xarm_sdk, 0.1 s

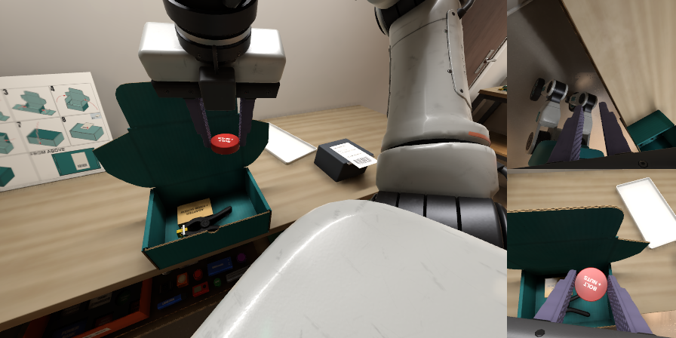R 340 -242 209, 39 -30 -87, -67 -74 -4, 51. L 475 268 151, -18 -43 -89, 66 -72 21, 26. Base. Head -50 39. Camera 125 -66 358, 50 -60 -63, -77 -64 0
right.set_servo_cartesian([339.7, -241.9, 209.3, -177.2, -29.3, -43.7])
right.set_gripper_position(337)
left.set_servo_cartesian([474.9, 268.1, 151.2, 166.6, 24.5, 36.8])
left.set_gripper_position(173)
base.move(0.0, 0.0, 0.0)
head.move(-50.1, 38.9)

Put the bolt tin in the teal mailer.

right.set_servo_cartesian([366.8, -202.5, 167.7, -178.9, -29.7, -44.4])
right.set_gripper_position(321)
left.set_servo_cartesian([475.0, 268.0, 150.7, 166.6, 24.5, 36.7])
head.move(-50.0, 38.9)
